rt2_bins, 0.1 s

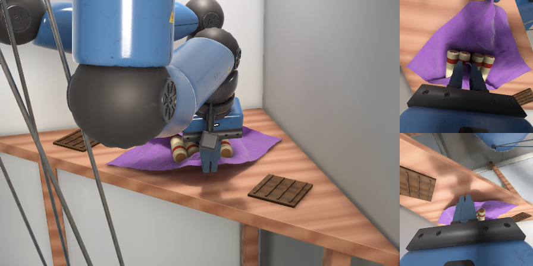R 343 -100 810, 25 23 -94, -66 75 0, 2. L 449 -22 806, 0 0 -100, -66 75 0, 20. Base. Camera -399 -599 1243, 76 53 -39, 56 -83 -3

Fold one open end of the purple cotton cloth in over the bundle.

0 128 128 128 128 128 128 255 127 129 132 127 127 128 192 128 128 128
